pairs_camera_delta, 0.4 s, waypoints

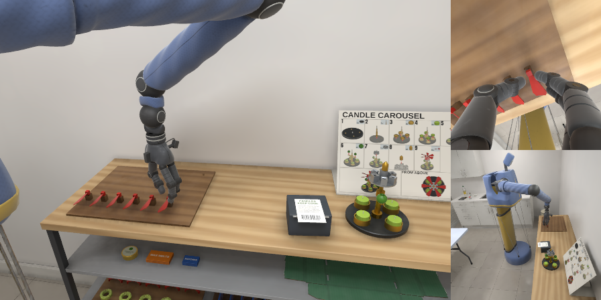R -207 134 1089, 5 91 42, 74 25 -63, 30, tips 0 -12 176, 15 26 178, -15 54 178. Base. Camera 638, -5 -91 -41

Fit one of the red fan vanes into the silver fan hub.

position x=+5 y=+25 z=+8 rotation rx=+0.0 ry=+0.4 rz=+0.3 grip=-1 thumb thumb_x=+0 thumb_y=+0 thumb_z=+0 index index_x=+0 index_y=+0 index_z=+0 middle middle_x=+0 middle_y=+0 middle_z=+0 | base forward=+0 left=+0 turn_left=+0.0
